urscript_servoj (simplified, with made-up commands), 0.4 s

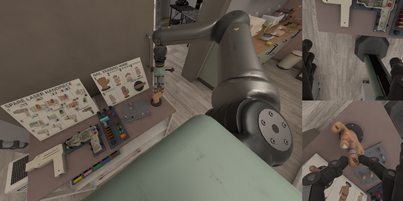R joints 113 53 -127 90 -74 17 -20, 532 -402 225, -7 2 -100, -81 59 7, 15, tips 0 -16 144, 23 85 143, 0 17 147, -23 85 142. L joints -17 134 23 123 -64 34 -123, 427 339 390, 0 0 -100, 0 -100 0, 126, tips 0 76 145, 23 -74 147, 0 -74 147, -23 -74 147. Torso joints 817. Base. Head -35 53. Camera 115 -43 745, 49 -34 -80, -57 -82 0
right: servoj([1.9736, 0.9266, -2.2216, 1.5692, -1.2892, 0.2918, -0.3488])
right: rq_move(226)
right: set_thumb([0.000, -0.016, 0.144])
right: set_index([0.023, 0.085, 0.143])
right: set_middle([0.000, 0.017, 0.147])
right: set_ring([-0.023, 0.085, 0.142])
left: servoj([-0.2948, 2.3419, 0.4051, 2.1534, -1.1151, 0.5920, -2.1406])
left: rq_move(0)
left: set_thumb([0.000, 0.076, 0.145])
left: set_index([0.023, -0.074, 0.147])
left: set_middle([0.000, -0.074, 0.147])
left: set_ring([-0.023, -0.074, 0.147])
set_torso([0.817])
set_base([0.000, 0.000, 0.0000])
set_head([-0.6087, 0.9263])

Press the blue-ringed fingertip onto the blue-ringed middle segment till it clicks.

right: servoj([1.9715, 0.9283, -2.2219, 1.5723, -1.2865, 0.2891, -0.3473])
right: rq_move(214)
right: set_thumb([0.000, -0.019, 0.144])
right: set_index([0.023, 0.088, 0.141])
right: set_middle([0.000, 0.019, 0.146])
right: set_ring([-0.023, 0.088, 0.141])
left: servoj([-0.2934, 2.3410, 0.4049, 2.1548, -1.1157, 0.5918, -2.1401])
set_base([0.000, 0.000, -0.0003])
